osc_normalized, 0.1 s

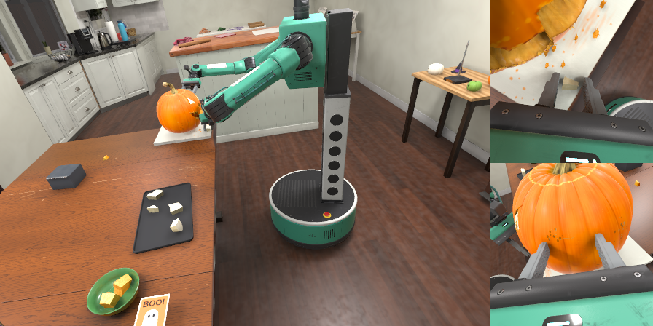R 760 -92 974, 8 90 -42, 100 -9 0, 70. L 609 60 809, 36 -36 -86, -80 -59 -9, 36. Base. Camera 38 1480 1489, 22 -82 -54, -98 -18 -12

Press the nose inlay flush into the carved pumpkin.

[0.000, 0.000, 0.000, 0.000, 0.000, 0.000, -0.27, 0.000, 0.000, 0.000, 0.000, 0.000, 0.000, 0.41, 0.000, 0.000, 0.000]
